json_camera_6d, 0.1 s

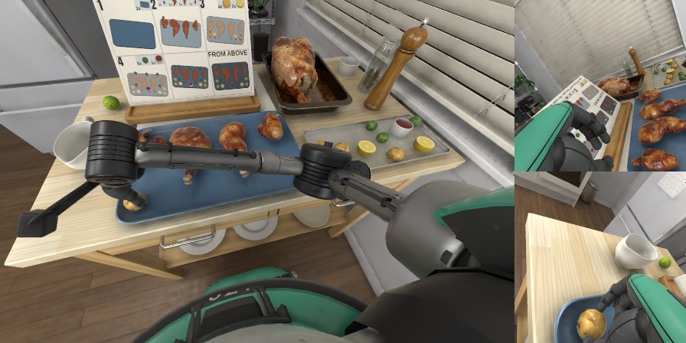R -281 58 403, -2 57 82, -88 -40 25, 22, tips 16 21 124, 16 70 125, 6 45 62, -10 43 56, -22 42 51. L -455 -185 279, 40 44 80, -69 72 -5, 14, tips 15 -32 124, 24 -62 125, 6 -61 125, -10 -40 66, -21 -39 60. Base. Head -14 49. Camera 412, 2 -57 -82
{"right": {"position": [-0.281, 0.058, 0.403], "rotation": [-0.470, 0.718, -0.513, -0.882, -0.398, 0.251], "gripper": 0.022, "thumb": [0.016, 0.021, 0.124], "index": [0.016, 0.070, 0.125], "middle": [0.006, 0.045, 0.062], "ring": [-0.010, 0.043, 0.056], "little": [-0.022, 0.042, 0.051]}, "left": {"position": [-0.455, -0.185, 0.279], "rotation": [0.601, 0.536, -0.592, -0.691, 0.722, -0.047], "gripper": 0.014, "thumb": [0.015, -0.032, 0.124], "index": [0.024, -0.062, 0.125], "middle": [0.006, -0.061, 0.125], "ring": [-0.010, -0.040, 0.066], "little": [-0.021, -0.039, 0.060]}, "base": [0.000, 0.000, 0.000], "head": [-0.250, 0.864]}

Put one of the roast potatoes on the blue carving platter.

{"right": {"position": [-0.281, 0.063, 0.410], "rotation": [-0.469, 0.717, -0.515, -0.883, -0.399, 0.249], "gripper": 0.022, "thumb": [0.016, 0.021, 0.124], "index": [0.016, 0.071, 0.125], "middle": [0.006, 0.045, 0.062], "ring": [-0.011, 0.043, 0.056], "little": [-0.022, 0.042, 0.051]}, "left": {"position": [-0.454, -0.186, 0.279], "rotation": [0.601, 0.537, -0.592, -0.691, 0.722, -0.047], "gripper": 0.014, "thumb": [0.015, -0.032, 0.124], "index": [0.024, -0.061, 0.125], "middle": [0.006, -0.062, 0.125], "ring": [-0.010, -0.040, 0.066], "little": [-0.021, -0.039, 0.060]}, "base": [0.000, 0.000, -0.001], "head": [-0.250, 0.864]}
